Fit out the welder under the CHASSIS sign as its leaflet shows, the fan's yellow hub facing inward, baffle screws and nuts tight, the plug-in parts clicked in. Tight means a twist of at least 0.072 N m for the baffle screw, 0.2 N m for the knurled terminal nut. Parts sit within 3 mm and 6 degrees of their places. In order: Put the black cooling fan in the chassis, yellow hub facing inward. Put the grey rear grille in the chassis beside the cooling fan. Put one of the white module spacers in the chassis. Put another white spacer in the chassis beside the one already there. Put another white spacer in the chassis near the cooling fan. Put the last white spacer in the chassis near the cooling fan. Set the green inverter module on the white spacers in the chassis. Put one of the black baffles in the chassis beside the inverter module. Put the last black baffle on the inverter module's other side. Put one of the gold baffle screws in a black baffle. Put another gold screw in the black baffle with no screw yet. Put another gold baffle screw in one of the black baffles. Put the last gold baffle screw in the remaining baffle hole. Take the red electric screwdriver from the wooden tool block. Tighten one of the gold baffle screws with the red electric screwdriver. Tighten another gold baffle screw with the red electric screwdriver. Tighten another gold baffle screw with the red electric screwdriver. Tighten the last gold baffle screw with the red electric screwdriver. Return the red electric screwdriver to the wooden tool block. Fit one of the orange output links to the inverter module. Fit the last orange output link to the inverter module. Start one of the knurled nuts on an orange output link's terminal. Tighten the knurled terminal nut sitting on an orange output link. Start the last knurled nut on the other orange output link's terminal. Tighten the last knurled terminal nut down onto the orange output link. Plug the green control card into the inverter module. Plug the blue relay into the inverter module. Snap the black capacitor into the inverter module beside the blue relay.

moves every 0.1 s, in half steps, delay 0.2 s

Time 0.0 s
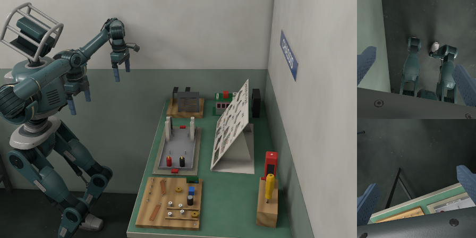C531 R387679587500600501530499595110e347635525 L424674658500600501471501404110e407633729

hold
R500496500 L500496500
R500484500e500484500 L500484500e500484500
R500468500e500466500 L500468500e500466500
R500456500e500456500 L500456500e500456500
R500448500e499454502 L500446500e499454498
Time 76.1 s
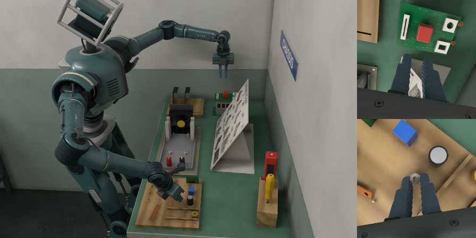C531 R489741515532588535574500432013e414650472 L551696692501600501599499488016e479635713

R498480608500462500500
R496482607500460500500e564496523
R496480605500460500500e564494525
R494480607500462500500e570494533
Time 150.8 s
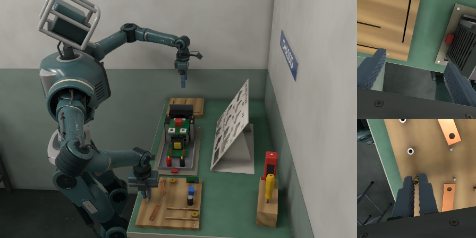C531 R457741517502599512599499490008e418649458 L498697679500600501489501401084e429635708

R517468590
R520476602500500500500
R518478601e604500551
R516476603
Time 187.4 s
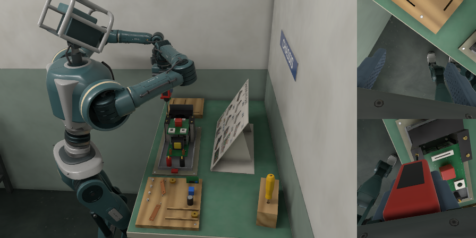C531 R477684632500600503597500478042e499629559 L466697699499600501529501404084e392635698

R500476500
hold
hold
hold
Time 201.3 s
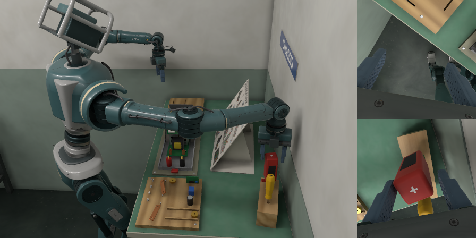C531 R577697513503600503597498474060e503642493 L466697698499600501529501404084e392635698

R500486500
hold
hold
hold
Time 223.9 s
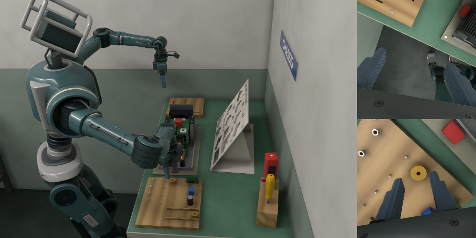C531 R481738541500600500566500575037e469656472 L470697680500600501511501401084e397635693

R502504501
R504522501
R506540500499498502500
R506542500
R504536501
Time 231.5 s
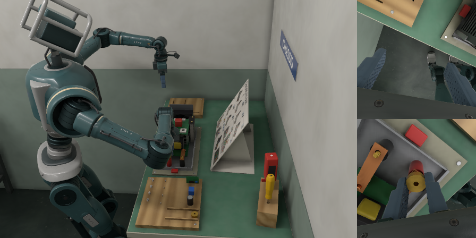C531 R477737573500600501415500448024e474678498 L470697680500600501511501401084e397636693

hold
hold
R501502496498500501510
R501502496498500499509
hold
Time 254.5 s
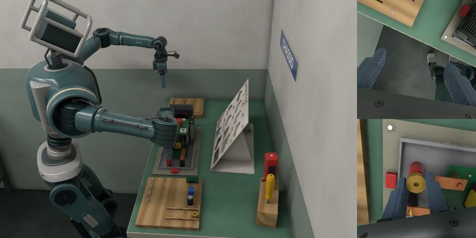C531 R478738572499600500476500597025e481658502 L470697680500600501511501401084e397636693

R501502498500598500500
R501502498500600500500
R501502498500600500500
R501502498498598499500
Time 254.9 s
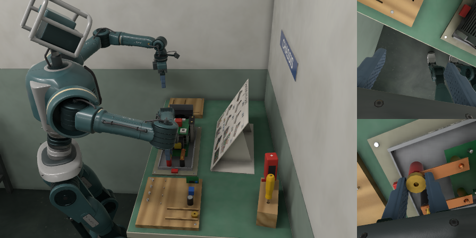C531 R478738572498600500539501592025e480661500 L470697680500600501511501401084e397636693

R501502498498598499500e497510497
R501502498500600500500
R501502498500598500500
R501502498500574500500
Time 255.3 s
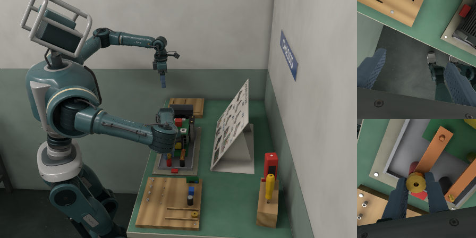C531 R478738572499600500591501542025e479664499 L470697680500600501511501401084e397635693

R501502498500538500500
hold
hold
R501502498498536499500
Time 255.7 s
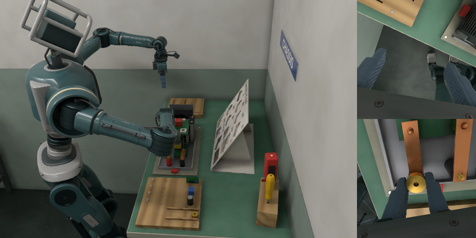C531 R478738572499600501600501499025e478666498 L470697680500600501511501401084e397635693

R501502498498572499500
R501502498500586500500e497508497
R501502498500586500500
R501502498500586500500
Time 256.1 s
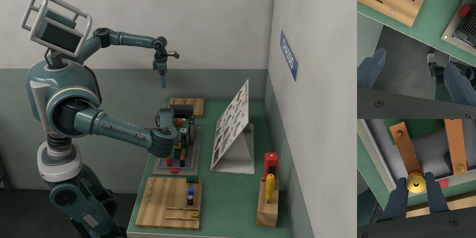C531 R477738572499600501594501466025e478667498 L470697680500600501511501401084e397635693

R501502498498586499500
R501502498498586501500
R501502498499582502500
R502502499500552500500
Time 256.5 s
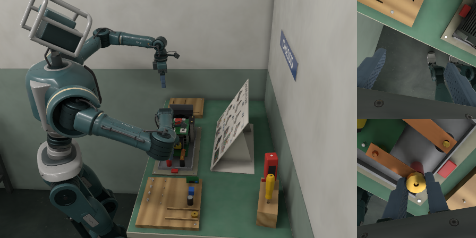C531 R477738572499600501555501416025e477670498 L470697680500600501511501401084e397635693

hold
hold
hold
R503502497498530499500
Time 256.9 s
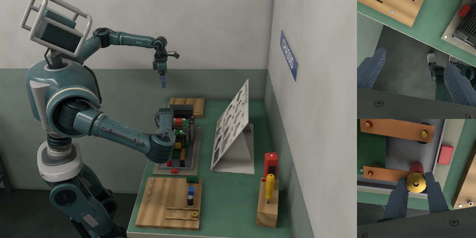C531 R477738572499600501527501404025e476672498 L470697680500600501511501401084e397635693

R502502499498556499500
R502502499498542499500
hold
hold
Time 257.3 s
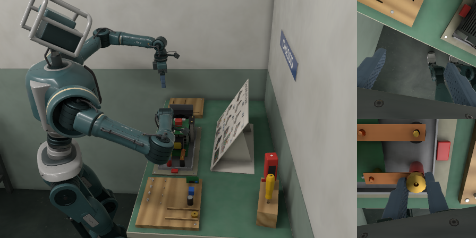C531 R477738572499600501503501400025e476673497 L470697680500600501511501401084e397635693

R501502496498502499510
hold
R500500500
hold
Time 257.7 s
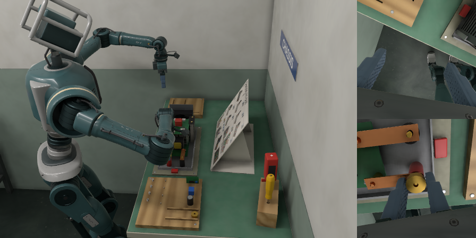C531 R477739571499600501500501400035e476673497 L470697680500600501511501401084e397635693

R499496502500498500500
R500482500500484500500e506482500
R501468496500470500500
R509462476500464500500
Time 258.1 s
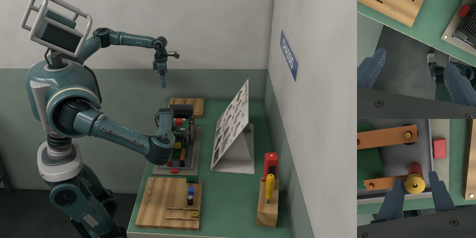C531 R477738572499600500502500400035e476672497 L470697680500600501511501401084e397635693

R516466451500464500500
R525480422500464500500
R532496403500464500500
R535504396499464502500
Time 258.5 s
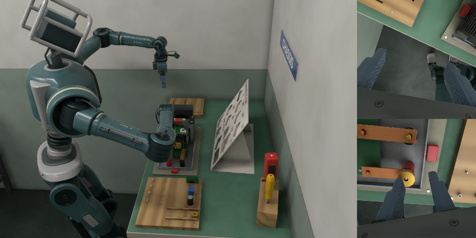C531 R480730564499600500528500404035e475665487 L470697680500600501511501401084e397635693

R535508394499462502500
R535510396500462500500
R535510396500462500500
R534508397500462500500
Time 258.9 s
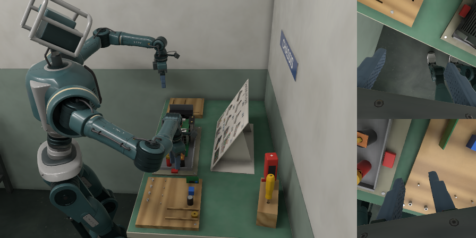C531 R487731542499600500553501415035e466661469 L470697680500600501511501401084e397635693

R537508396500462500500
R535508396500462500500
R535508396500462500500
R535510396500462500500
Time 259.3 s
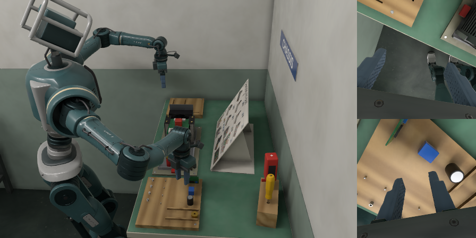C531 R495733519499600501574501433035e456656457 L470697680500600501511501401084e397635693

R533512401500462500500
R527516420500470500500
R518520445498480499500
R508514471498488499500
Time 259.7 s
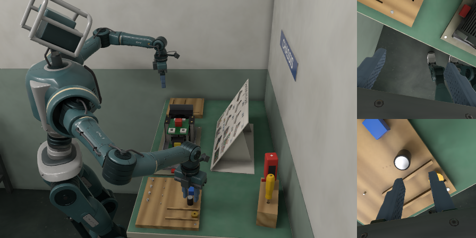C531 R502736497499600500590501456035e449654452 L470697680500600501511501401084e397635693

hold
hold
R502500501
hold
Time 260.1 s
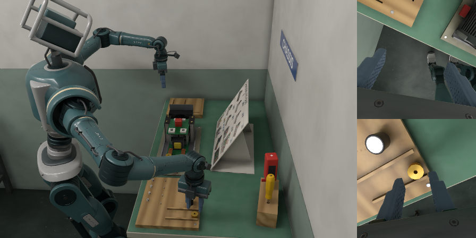C531 R504738492499600500593501463035e449654451 L470697680500600501511501401084e397635693

R500502500
R498514501
R498528501500502500500
R498534499
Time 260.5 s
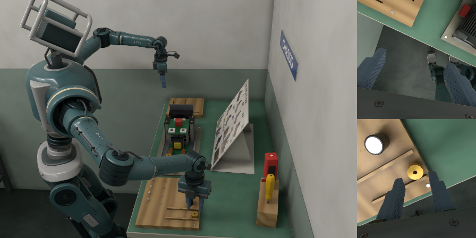C531 R504739492499600500593501462035e449654451 L470697680500600501511501401084e397635693

R498532499
R498528499e510500507
R500524500e505498504
R502512501
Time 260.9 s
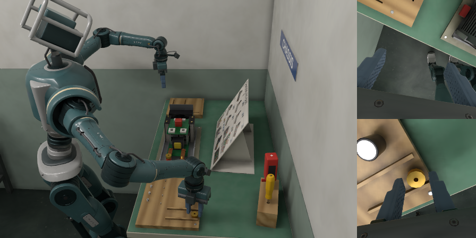C531 R503746492499600500592501462035e451656453 L470697680500600501511501401084e397635693

hold
R500500500
R500500500500500500465
hold
hold
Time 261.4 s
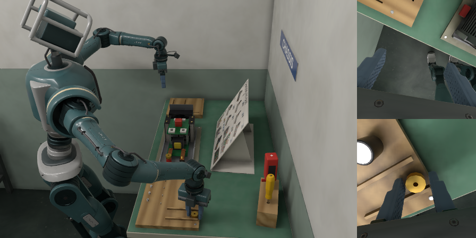C531 R503748492499600500592501462035e451656453 L470697680500600501511501401084e397635693

hold
hold
hold
R498478506500492500500
R497458516502482501500
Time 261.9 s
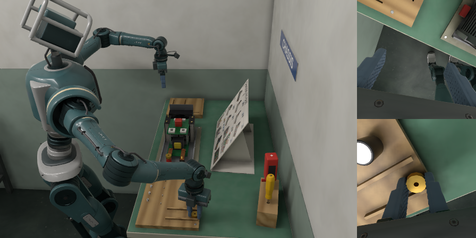C531 R503748492499600500592501462025e451656453 L470697680500600501511501401084e397635693

R496452534502464501500
R494458548500446500500
R492470556500436500500
R492480556500436500500
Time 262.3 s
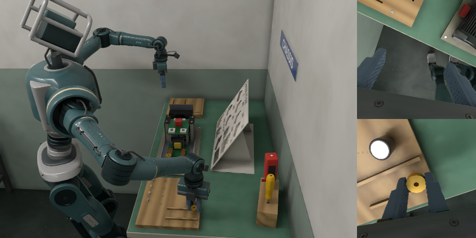C531 R503740497499600500598501481025e451654453 L470697680500600501511501401084e397635693

R493486558500436500500
R493490558500436500500
R491492558502436501500
R491494558502436501500
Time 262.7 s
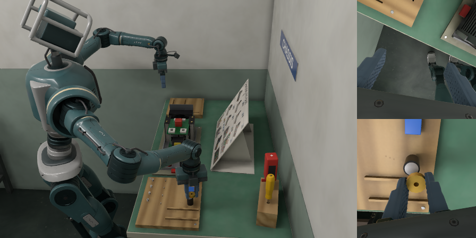C531 R501735510499600500596501529025e456656457 L470697680500600501511501401084e397635693

R491492558500434500500
R492492556500436500500e529498529
R492492556502436501500
R493492558502436501500
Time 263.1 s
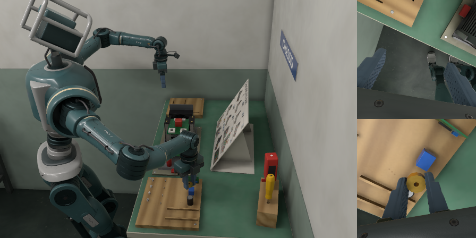C531 R499734522499600500571501571025e462657463 L470697680500600501511501401084e397636693

R492494556500436500500
R492494556501436498500
R491492558501436498500
R491492558500436500500
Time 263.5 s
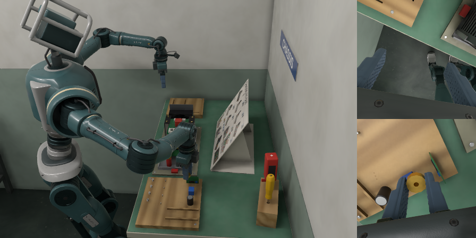C531 R498732535499600500529500596025e468658470 L470697680500600501511501401084e397636693

R493492558500436500500
R493492558502436501500
R492492556502436501500
R491492558500434500500
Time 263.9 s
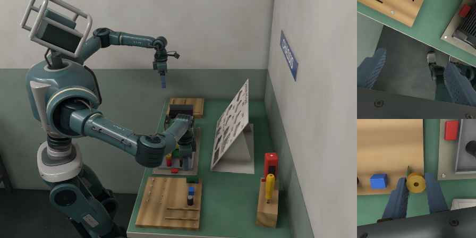C531 R496731547499600500481500598025e473659479 L470697680500600501511501401084e397636693

R491492558500436500500
R492492556500436500500
R492492556502436501500
R491496554502438501500e516490546
